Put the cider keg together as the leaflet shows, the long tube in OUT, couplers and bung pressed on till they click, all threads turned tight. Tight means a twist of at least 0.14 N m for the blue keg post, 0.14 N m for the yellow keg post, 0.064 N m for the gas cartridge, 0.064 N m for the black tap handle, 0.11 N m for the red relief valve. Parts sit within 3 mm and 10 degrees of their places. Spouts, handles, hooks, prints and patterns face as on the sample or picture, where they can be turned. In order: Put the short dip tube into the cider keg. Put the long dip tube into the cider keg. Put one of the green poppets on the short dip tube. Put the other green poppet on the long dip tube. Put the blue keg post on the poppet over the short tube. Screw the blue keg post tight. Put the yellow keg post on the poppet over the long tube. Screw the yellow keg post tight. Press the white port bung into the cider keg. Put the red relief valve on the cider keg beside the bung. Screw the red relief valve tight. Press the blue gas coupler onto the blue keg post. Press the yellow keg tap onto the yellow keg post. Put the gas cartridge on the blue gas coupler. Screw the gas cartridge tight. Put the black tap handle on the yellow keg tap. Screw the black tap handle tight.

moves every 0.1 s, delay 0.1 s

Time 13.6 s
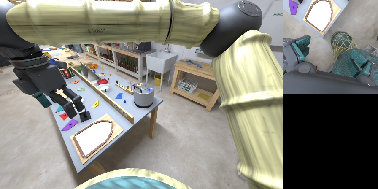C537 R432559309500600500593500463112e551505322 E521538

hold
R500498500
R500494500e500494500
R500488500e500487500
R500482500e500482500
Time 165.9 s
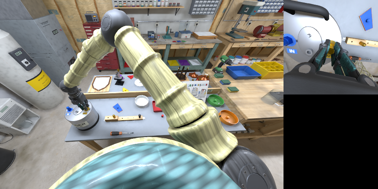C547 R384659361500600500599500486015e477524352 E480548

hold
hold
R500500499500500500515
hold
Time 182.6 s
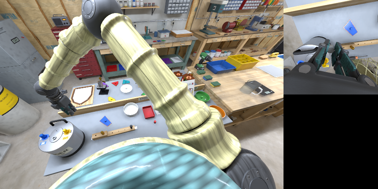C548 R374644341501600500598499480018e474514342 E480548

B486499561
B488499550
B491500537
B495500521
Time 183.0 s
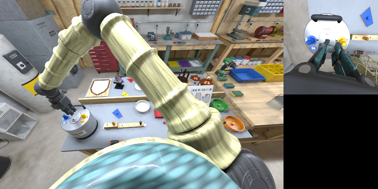C547 R374644341501600500598499480018e472514342 E480548

R502499502
R502500503
hold
hold
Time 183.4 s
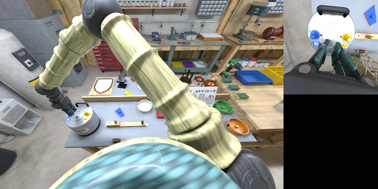C548 R374644342500600500598500480018e471514340 E480548

hold
R500510501
R501521502e498517510
R501523502e501523516
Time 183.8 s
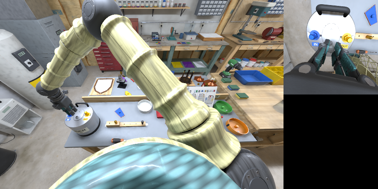C547 R374647342501600500598499481018e470515341 E480548

R501519503e500518511
R501510501
hold
hold
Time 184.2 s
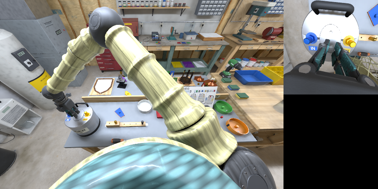C547 R375653343500600500598500480018e470522346 E480548

R500500500
hold
hold
R499502494
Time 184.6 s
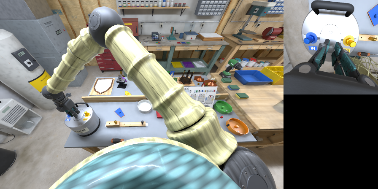C548 R375653343500600500598500480018e470522345 E480548

R498505491
R498506494
R499506498
R500506500e501507505
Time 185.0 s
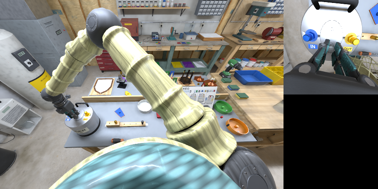C547 R374655340501600500598499481018e469523344 E480548

R501505500e503510508
R501507500e504511509
R500510500e502512508
R500512500
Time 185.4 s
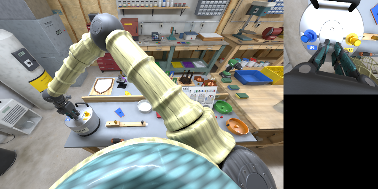C547 R374657341500600500598500480018e469526347 E480548

R500513500
R500513500
R500514500
R500515500
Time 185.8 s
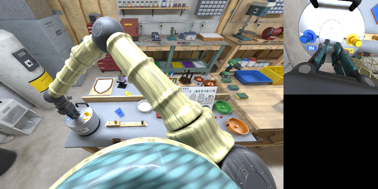C547 R373659341500600500598500480018e468529349 E480548

R500516500
R500517500
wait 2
R500512499
R500507499
R500503499
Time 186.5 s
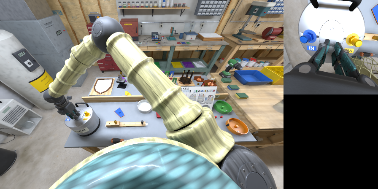C547 R373659341500600500598500480018e469528348 E480548

R500500499
R500499499
hold
hold
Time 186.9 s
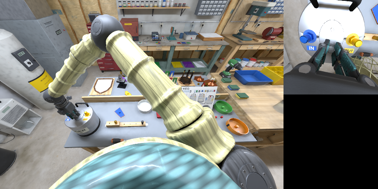C548 R374658340500600500598500480018e469527347 E480548

R500499499500500500515
hold
hold
hold
R501500501e502504504
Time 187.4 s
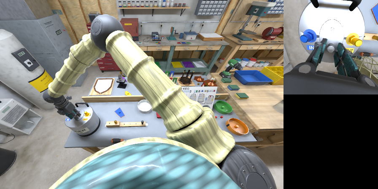C547 R374658340500600500598500480033e469527347 E480548

Re502504504
hold
hold
hold
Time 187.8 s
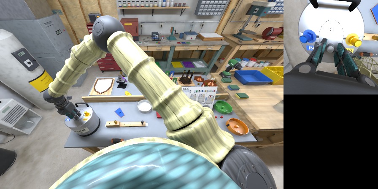C548 R374658340500600500598500480033e470528348 E480548

hold
R500486500
R504473500500499500509
R519472501500498500500
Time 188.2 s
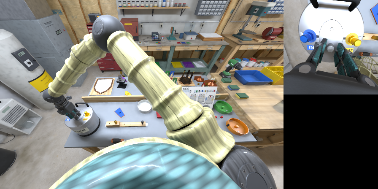C548 R374656340500600500598500480033e471526347 E480548

R536479502500497500500e532474510
R547489503500497500500e537477513
R552499503499497500500e536480512
R553504503499497500500e534483511
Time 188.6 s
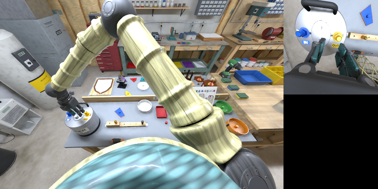C548 R390647341500600501599501485042e486512352 E480548

R553507502500497499500e532485510
R553510503500497499500e530488509
R553511504499497499500e529490508
R552513504500497499500e528491507
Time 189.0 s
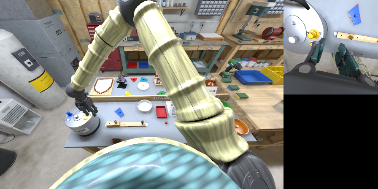C547 R414650343499600500599501489042e500506356 E480548

R552515503500497499500e526493507
R551515503500497499500e524493506
R550515503500498500500e522494504
R550516503500498500500e520495504
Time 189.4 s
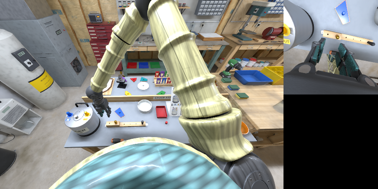C547 R434656344500600500600500493042e509504357 E480548

R551517503500497499500e519496504
R551516503500497499500e517496503
R550516503500497499500e516497502
R551515503500497499500e515497502
